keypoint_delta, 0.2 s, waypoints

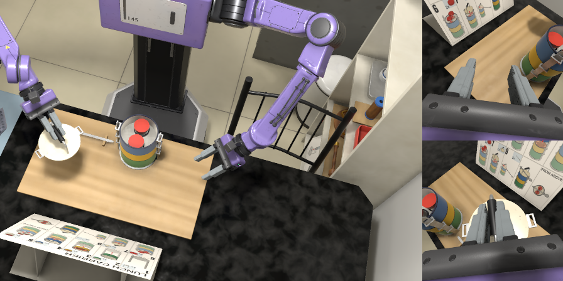R -270 1422 690, 50 60 -62, -78 0 -63, 15. L 159 1469 626, -76 58 -30, -37 -1 93, 53. Base. Camera 2426, 11 89 44, 99 -12 0

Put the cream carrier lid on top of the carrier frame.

R572485525460497467479498492 L504501498499499501498499501
